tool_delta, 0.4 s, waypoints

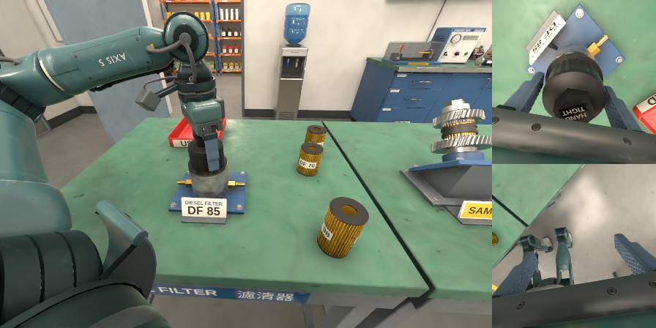R 441 88 37, 0 100 0, 83 0 -56, 110. L -86 224 346, 0 100 0, -47 0 88, 82. Base. Head 34 36. Camera 339, 0 59 81, 100 0 0

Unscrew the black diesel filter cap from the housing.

R500500500 L500500500501500601500 B500500500 E499500
